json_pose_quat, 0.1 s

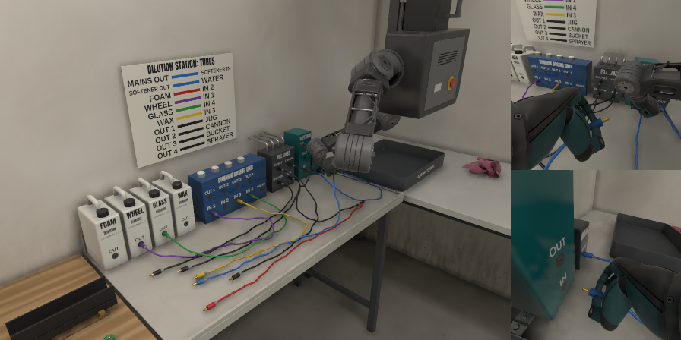R 453 -7 37, 38 6 -92, -5 -100 -9, 0, tips 17 36 105, 19 58 107, 6 44 65, -10 41 57. L 234 145 163, 31 -52 -80, -86 -51 -1, 2, tips 18 -34 106, 18 -57 108, 6 -45 62, -10 -44 55. Base. Camera -599 1339 789, 68 -62 -39, -68 -73 -3
{"right": {"position": [0.453, -0.007, 0.037], "rotation": [0.037, -0.980, 0.033, -0.191], "gripper": 0.000, "thumb": [0.017, 0.036, 0.105], "index": [0.019, 0.058, 0.107], "middle": [0.006, 0.044, 0.065], "ring": [-0.010, 0.041, 0.057]}, "left": {"position": [0.234, 0.145, 0.163], "rotation": [0.154, 0.822, -0.472, 0.279], "gripper": 0.002, "thumb": [0.018, -0.034, 0.106], "index": [0.018, -0.057, 0.108], "middle": [0.006, -0.045, 0.062], "ring": [-0.010, -0.044, 0.055]}, "base": [0.000, 0.000, 0.000]}

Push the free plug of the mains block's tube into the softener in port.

{"right": {"position": [0.466, -0.007, 0.034], "rotation": [0.043, -0.981, 0.030, -0.188], "thumb": [0.019, 0.042, 0.102], "index": [0.020, 0.050, 0.103], "middle": [0.006, 0.044, 0.063], "ring": [-0.010, 0.042, 0.055]}, "left": {"position": [0.234, 0.146, 0.163], "rotation": [0.153, 0.822, -0.472, 0.279], "gripper": 0.000, "thumb": [0.019, -0.043, 0.101], "index": [0.020, -0.049, 0.103], "middle": [0.006, -0.045, 0.063]}}
